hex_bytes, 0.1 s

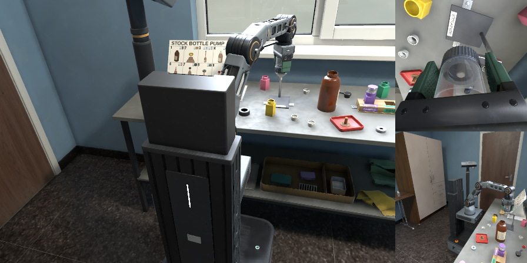R 349 487 1267, 1 100 0, -17 0 99, 70. Base. Camera 682, -4 54 84, 100 7 0

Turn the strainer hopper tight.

8007FF8007F37FD7F4404800800800
